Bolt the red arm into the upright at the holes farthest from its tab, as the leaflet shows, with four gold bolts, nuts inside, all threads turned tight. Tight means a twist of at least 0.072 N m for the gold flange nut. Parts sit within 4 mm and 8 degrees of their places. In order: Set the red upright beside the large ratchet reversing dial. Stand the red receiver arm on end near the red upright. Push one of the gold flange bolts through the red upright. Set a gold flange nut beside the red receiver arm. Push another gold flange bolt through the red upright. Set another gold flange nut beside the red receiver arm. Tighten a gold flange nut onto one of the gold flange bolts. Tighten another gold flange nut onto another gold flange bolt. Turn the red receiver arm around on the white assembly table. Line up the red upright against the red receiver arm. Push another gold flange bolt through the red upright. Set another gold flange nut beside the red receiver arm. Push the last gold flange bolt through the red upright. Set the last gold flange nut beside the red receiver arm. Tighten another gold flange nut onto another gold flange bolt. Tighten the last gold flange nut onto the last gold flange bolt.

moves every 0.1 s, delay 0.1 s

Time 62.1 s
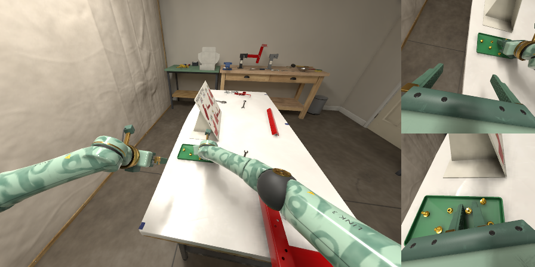C535 R506627398489564576599500514019e552570300 L457595346514574565598500480110e387561274 E500535

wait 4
R500499500
R500497500
R500495500
R501495501
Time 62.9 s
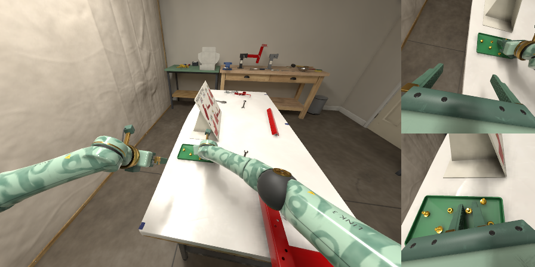C535 R506626398489564576599500514019e552570300 L457595346514574565598500480110e387561274 E500535

R501496501500500499500
R500497500
hold
R500498499
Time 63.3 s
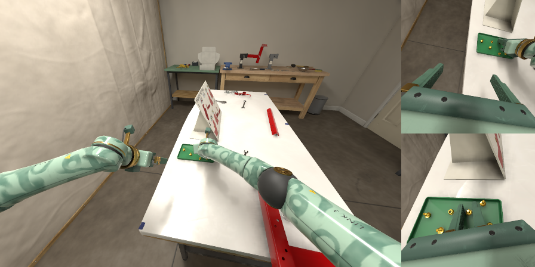C535 R506625398489564576599500514019e553569300 L457595346514574565598500480110e387561274 E500535

hold
hold
R500500500500500500481
hold
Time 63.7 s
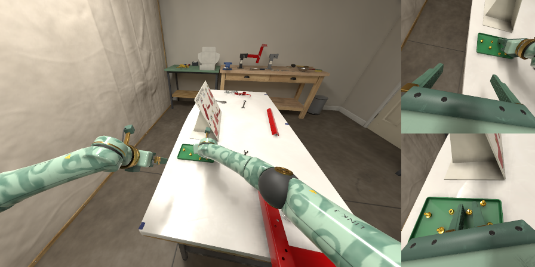C535 R506625398489564576599500514019e553569300 L457595346514574565598500480110e387561274 E500535

hold
hold
hold
hold
R500491499
